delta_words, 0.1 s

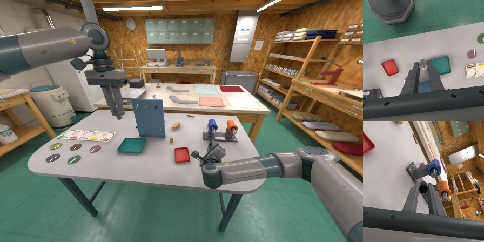R 175 479 521, 23 26 94, 58 -81 8, 21. L -266 237 452, 0 100 0, -99 0 12, 21. Base. Camera 584, 0 53 85, 100 0 0

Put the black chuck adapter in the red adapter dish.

R left 66 down 9 near 7 tipnear 2 cw 5 tipleft 20 close 21 L right 0 close 21 B500500500
